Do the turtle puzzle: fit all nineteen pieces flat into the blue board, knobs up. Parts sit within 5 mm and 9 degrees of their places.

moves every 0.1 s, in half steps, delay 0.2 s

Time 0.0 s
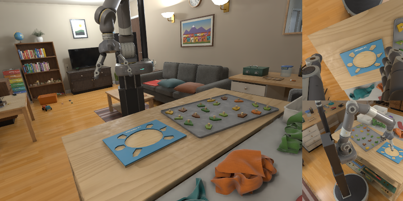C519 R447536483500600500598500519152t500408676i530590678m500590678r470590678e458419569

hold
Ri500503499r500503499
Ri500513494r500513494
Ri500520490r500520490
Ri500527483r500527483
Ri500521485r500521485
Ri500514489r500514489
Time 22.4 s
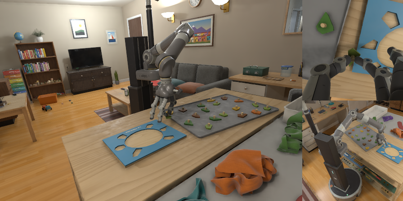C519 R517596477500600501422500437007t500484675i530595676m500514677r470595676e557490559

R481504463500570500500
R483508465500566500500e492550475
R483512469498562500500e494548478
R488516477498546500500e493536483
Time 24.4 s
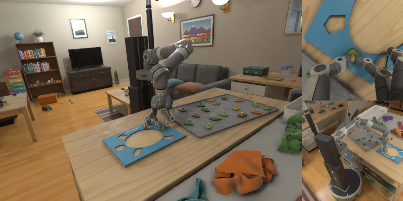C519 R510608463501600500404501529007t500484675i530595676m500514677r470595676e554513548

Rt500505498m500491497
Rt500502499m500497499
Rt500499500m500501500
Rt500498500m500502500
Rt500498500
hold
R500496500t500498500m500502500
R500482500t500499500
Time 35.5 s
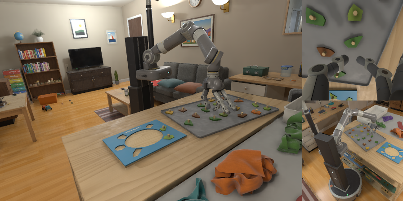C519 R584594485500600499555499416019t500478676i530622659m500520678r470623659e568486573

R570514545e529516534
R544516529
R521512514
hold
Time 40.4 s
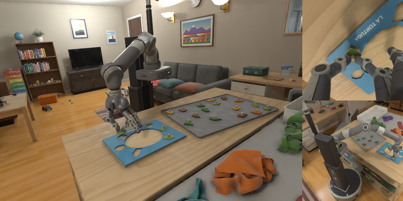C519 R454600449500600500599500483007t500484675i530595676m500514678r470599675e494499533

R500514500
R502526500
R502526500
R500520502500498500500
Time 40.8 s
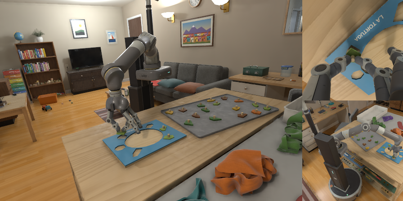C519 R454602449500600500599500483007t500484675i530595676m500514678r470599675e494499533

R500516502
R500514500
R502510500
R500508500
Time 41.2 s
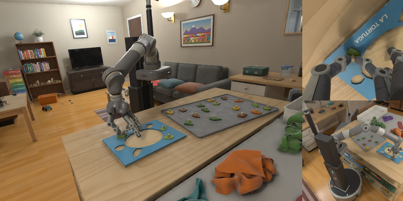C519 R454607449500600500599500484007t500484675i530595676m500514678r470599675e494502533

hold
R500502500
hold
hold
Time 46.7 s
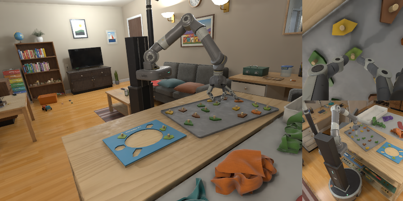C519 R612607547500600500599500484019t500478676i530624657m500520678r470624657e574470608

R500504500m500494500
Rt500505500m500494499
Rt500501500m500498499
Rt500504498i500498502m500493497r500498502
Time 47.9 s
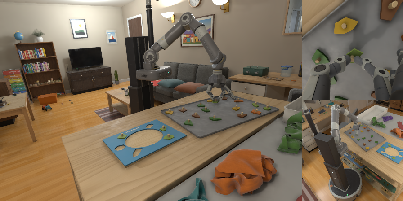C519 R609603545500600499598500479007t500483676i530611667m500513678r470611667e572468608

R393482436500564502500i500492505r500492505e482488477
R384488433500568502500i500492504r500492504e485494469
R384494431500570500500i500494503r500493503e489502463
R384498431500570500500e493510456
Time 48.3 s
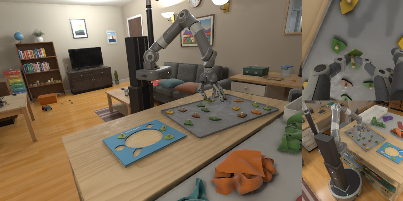C519 R588597533500600500579500439007t500483676i530602673m500513678r470602673e568463606

R384500431500568500500i500496502r500497502e496514452
R384500433500568502500
R384500433500570502500
R386500433500570500500
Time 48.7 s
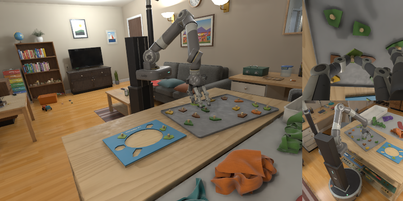C519 R562596518500600500537500407007t500483676i530596676m500513678r470596676e565465596

R384500431498568500500e489534435
R384500431498568502500e488542431
R386500433500568500500e482544427
R386500431498570500500
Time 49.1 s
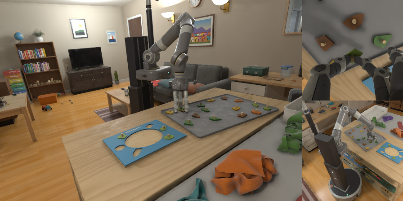C519 R536596503500600500483500401007t500483676i530595677m500513678r470595677e563471582

R384502431498570500500
R386504433498568500500
R391508437498564500500
R399510442498560500500e456558431
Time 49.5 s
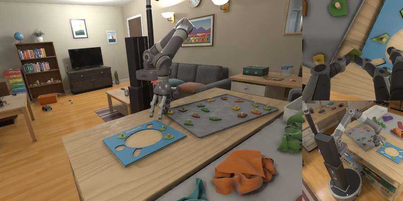C519 R511596487500600501434501425007t500483676i530595677m500513678r470595677e557481565

R424514458498546500500
R452516472498528502500
R479510488498512502500
R496504496498504500500
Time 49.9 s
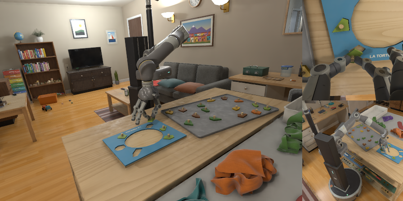C519 R491599476500600501410501457007t500483676i530595677m500513678r470595677e548493550

hold
hold
hold
R500512500
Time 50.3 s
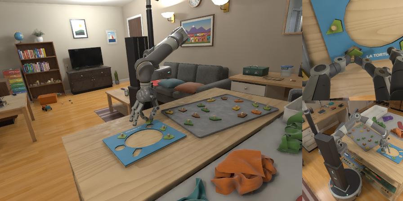C519 R490600475500600500408500460007t500483676i530595677m500513678r470595677e546495548

R500524500
R500526500
R500522500
R500516502
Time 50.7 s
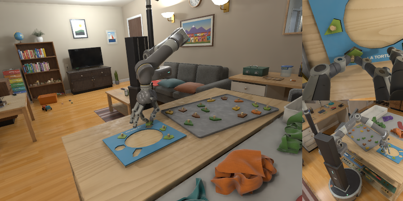C519 R490604475500600500408500460007t500483676i530595677m500513678r470595677e546497547

R500512500
R500510500
R500508500
R500506502
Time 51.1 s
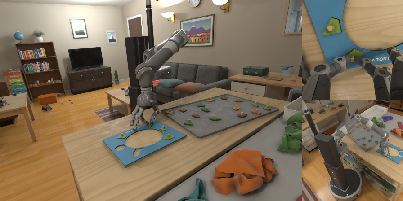C519 R490607475500600500408500460007t500483676i530595677m500513678r470595677e546499546

hold
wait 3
Rt500505498m500493497
Rt500499500m500499500
Rt500498500m500501500
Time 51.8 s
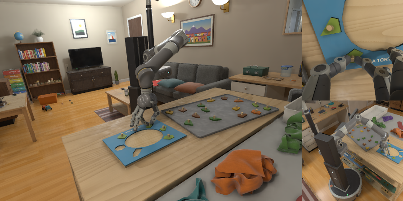C519 R490608475500600500408500460007t500483676i530595677m500513678r470595677e546499546

Rt500497500m500502500
hold
Rt500498500
Rm500501500
hold
R500490500t500496500m500504499
R500474500t500495500m500503500
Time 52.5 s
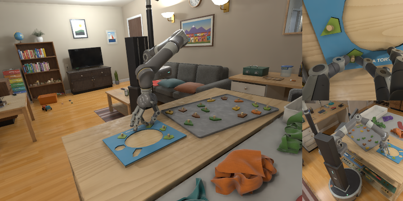C519 R490608475500600500408500460012t500480675i530595677m500516678r470595677e546499546

R510460503t500498500i500512493m500503500r500512493
R529456510i500518490r500517491
R558460519498500498500i500523486r500517490e541472541
R591468531496500498500i500518488r500515489
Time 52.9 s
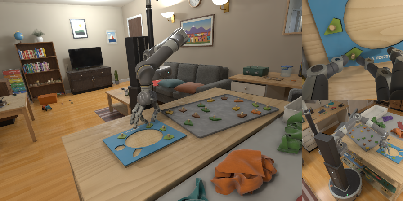C519 R491603476500600500408500460019t500477676i530597675m500519678r470597675e547496548

R613476539494500498500i500511491r500507494
R624484542494500498500r500508494
R626492544494502498500i500504496e571490585
R628498542494502498500r500507495e569498587
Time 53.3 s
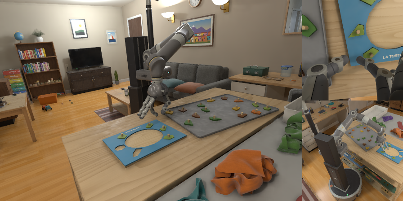C519 R509596482501600496408499460019t500477676i530621660m500520678r470613667e559489561

R630502544494500498500i500505496r500505496e561500587
R628500544494498496500r500506495e553502588
R628500546494498496500i500504496e547508589
R630500544494500496500i500502498e543512589
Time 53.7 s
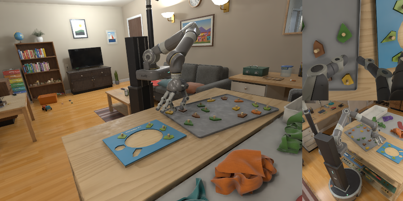C519 R538595491502600490408498461019t500477676i530621660m500520678r470620661e574488580

R630500544494500496500
R630500544494500498500
R628502544494500498500
R630502544494500496500e526530576
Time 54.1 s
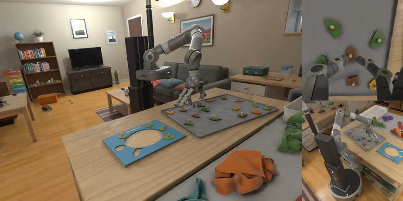C519 R567595501504599485408498461019t500477676i530625657m500520678r470624658e584490601

R628500542494500496500e522534572
R628500544494500496500e517534565
R628500544494500496500e515536559
R628500544492500497500
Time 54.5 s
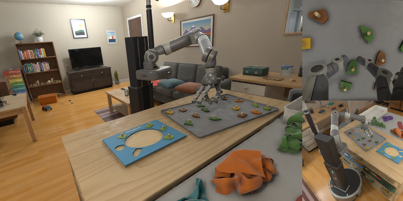C519 R595595510505598480408497462019t500477676i530625657m500520678r470624658e590497618

R628502544492498497500
R628500544494498496500
R630500544494500496500e508546525
R630504544492500497500e509552517
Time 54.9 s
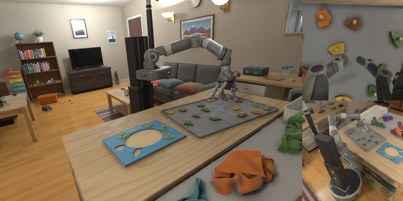C519 R624595520507597475408496462019t500477676i530625657m500520678r470624658e593505630

R626508542492500497500e508550505
R617510539494500496500e507548491
R595514531496498496500e505540486
R566518523496498496500e505534488
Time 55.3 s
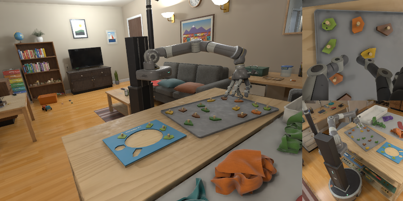C519 R653596530507595470407495462019t500477676i530625657m500520678r470624658e595516633

R539514511
R514504503500500496500
hold
R498498498
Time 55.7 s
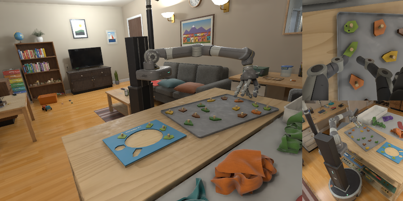C519 R669599536508594467408495462019t500477676i530625657m500520678r470623658e596524630

hold
hold
hold
R500498496
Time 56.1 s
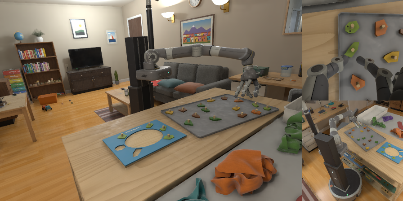C519 R669599535509594467407496462019t500477676i530625657m500520678r470623658e596524630

hold
R500500498
hold
hold
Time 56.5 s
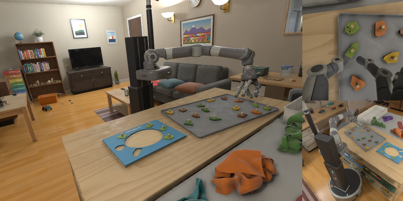C519 R669599535510594467408496462019t500477676i530625657m500520678r470623658e596524630

R507518483
R512534469
R508538473
R503532488
R502522498t500502499i500498502m500495498r500500499
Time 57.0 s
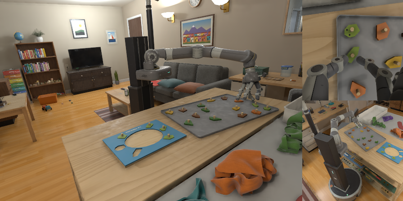C519 R671604531509594467407496462019t500477676i530625657m500520678r470623658e596526625

R502516500t500503500i500499500m500497500r500501499
R500510500t500504500i500499500m500496500r500502498
R498504500i500501499m500497501
Rt500504501m500496501
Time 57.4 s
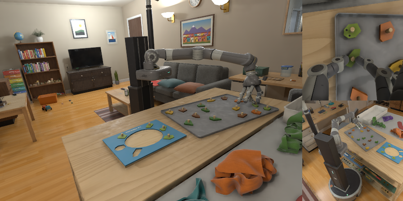C519 R671608530509594467407496462015t500479675i530623658m500517677r470621660e596529622

R500500500t500504500m500496500
Rt500501500m500499500
Rt500502499i500498502m500495498r500502498
Rt500504498i500493506m500490496r500499501
Rt500505498i500493506r500494505
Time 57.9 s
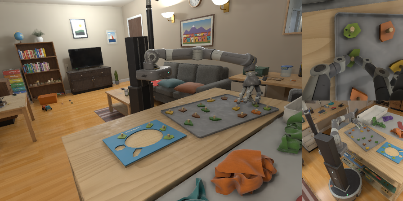C519 R671609530510594467408496462009t500482676i530625657m500515679r470622660e596530622

Rt500506498i500492506r500492506
Ri500492506r500491507
R500500502i500492506r500493505
R500502502i500492505r500493504
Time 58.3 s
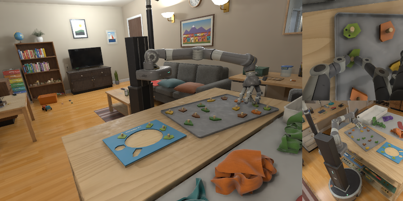C519 R671609530510594467407496462007t500482676i530618663m500513678r470616664e596530622

Ri500492505r500496502
Ri500492505r500495503
Ri500492505r500493504
Ri500492504
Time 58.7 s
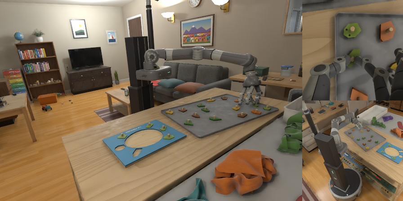C519 R671609530510594467407496462007t500483676i530607670m500513678r470607670e596530623

R500494500
R500482500r500497501
R490466495i500497501r500497501
R473456484
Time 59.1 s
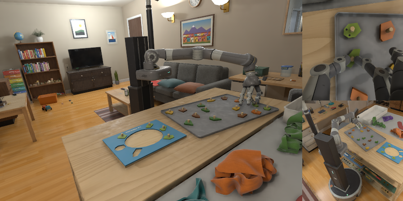C519 R671608530510594467407496462007t500483676i530598675m500513678r470601674e596529623

R449456470i500498501r500496501
R422464452500502500500e497466514
R401474442
R392482434500502502500
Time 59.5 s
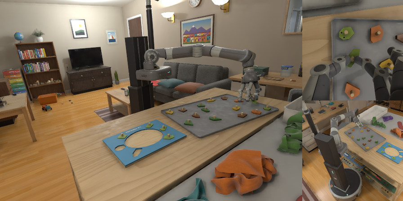C519 R665600527510594467408496462007t500483676i530595676m500513678r470597675e596523625

R388490433
R386496433500504502500e496474476
R386500433e495480468
R388500433e493476460
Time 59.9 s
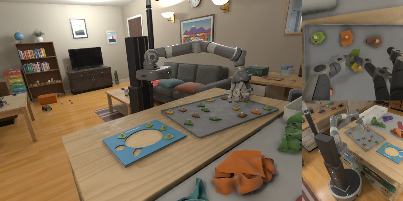C519 R642596513510594467407497463007t500483676i530595676m500513678r470594676e595514624

R386500433500502500500e492478450
R386498433500504500500
R386500433
R388500433
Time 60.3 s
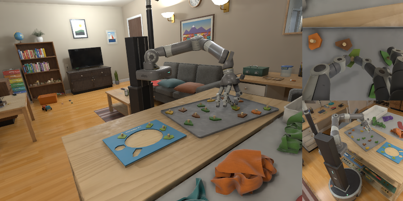C519 R617596498509594467407497465007t500483676i530595676m500513678r470594676e593509615

R388500433500502502500e480486431
R386498433500504502500e476488428
R388498433e472490424
R386498433500502500500e468494422
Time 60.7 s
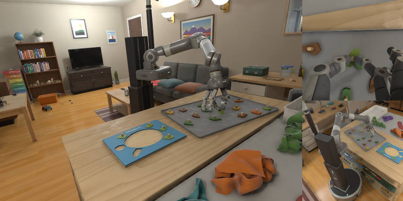C519 R592596483508594467406496466007t500483676i530595676m500513678r470594676e589504601

R386500433500502500500
R388500433
R388498433498504500500
R386500435e450508422
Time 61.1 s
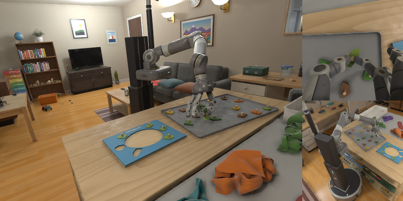C519 R566596468507594467405496468007t500483676i530595676m500513678r470594676e582502583

R388500435e441508420
R386500433500502500500e433510419
R386498433e430514423
R386500435498502500500e424518426
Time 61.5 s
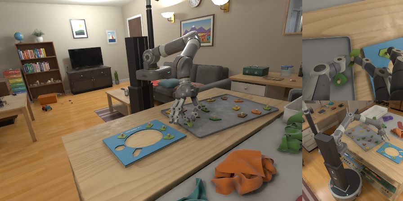C519 R541596453507594467405496469007t500483676i530595676m500513678r470594676e569502565

R388500433e416520428
R388498433498504498500e410524433
R386498433e405530437
R386502435498502500500
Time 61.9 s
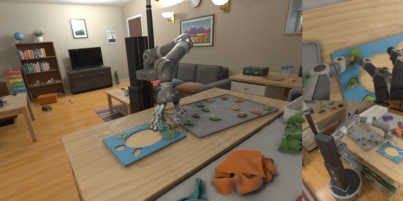C519 R516596438506594467405496470007t500483676i530595676m500513678r470594676e552506548

R390506435498502500500
R397510438
R414512449
R441516465
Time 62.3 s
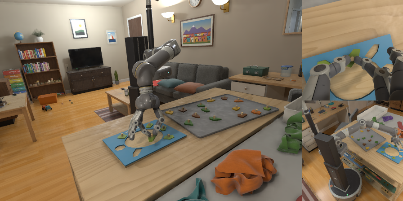C519 R491596423506594467404496472007t500483676i530595676m500513678r470594676e528514534

R470514478
R491506491498502500500
hold
hold
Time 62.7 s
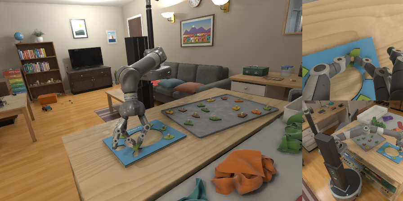C519 R476600415506594467404496472007t500483676i530595676m500513678r470594676e508522529

R502500500498500500500
hold
hold
R498512500
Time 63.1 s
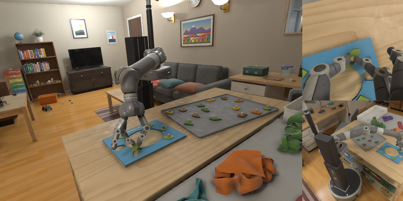C519 R476600415505594466404496473007t500483676i530595676m500513678r470594676e508522529

R496526500500498500500
R498528500
R500520500
R500514502
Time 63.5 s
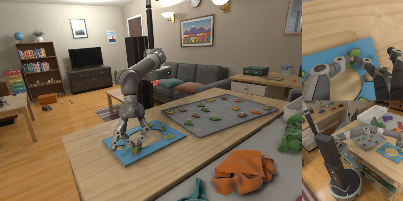C519 R476603415505594466404496473007t500483676i530595676m500513678r470594676e508523529

R500514502
R500512500
R500508500
R500504500
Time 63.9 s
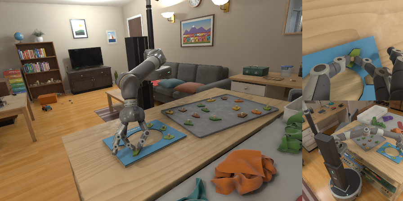C519 R476607415506594466404496472007t500483676i530595676m500513678r470594676e507525529

hold
hold
Rt500504499m500494498
Rt500501499m500498499
Rt500499500m500501500
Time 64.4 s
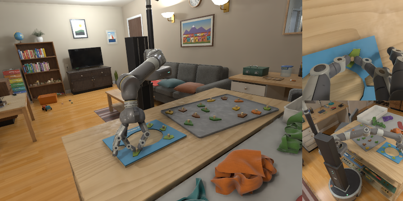C519 R476608415506594466404496472007t500483676i530595676m500513678r470594676e507526529

Rt500498500m500502500
Rt500497500m500502500
hold
R500496500t500496500i500502499m500504500r500502499
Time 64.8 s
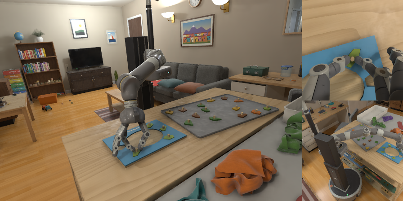C519 R476608415506594466404496472010t500482676i530595676m500515678r470594676e507526529

R500482500t500498500i500512494r500512494
R502466504i500519489r500516491e512484501
R515456515502500500500i500519488m500502500r500521488e533472505
R532454530504500500500i500516489r500514491e557460511
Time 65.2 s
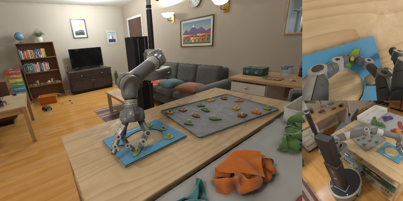C519 R476605415506594466404496472017t500478676i530602673m500519678r470601673e507525529

R552460552506500502500i500512491r500511492e586450519
R570470573508500501500r500508494e607446534
R585478585512500503500i500504496r500506495e612450545
R592486593514502503500e608458552
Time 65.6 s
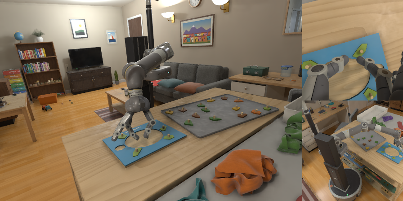C519 R485597423506595468404496472019t500478676i530621660m500520678r470620661e520516532

R594494595514502503500
R594498595514500503500r500501499
R594500595514500503500
R594502595514500501500e580480568
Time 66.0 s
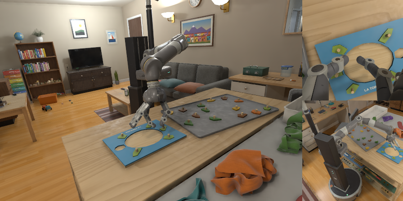C519 R504594444504597476404497473019t500478676i530624657m500520678r470624657e545506544

R594502597514500501500e576484572
R594500597514500503500e568482575
R594500595514500503500e562484577
R594500595514500501500e557486580
